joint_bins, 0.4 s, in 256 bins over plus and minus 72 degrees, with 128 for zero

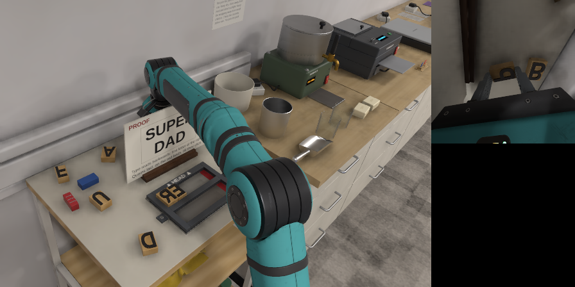R joints 18 29 71 -3 77 45, 902 -284 42, 3 -6 -100, 89 46 0, 50. Camera 149 295 759, 53 -59 -61, -68 -73 11

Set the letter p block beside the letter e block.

128 126 113 128 145 129 93
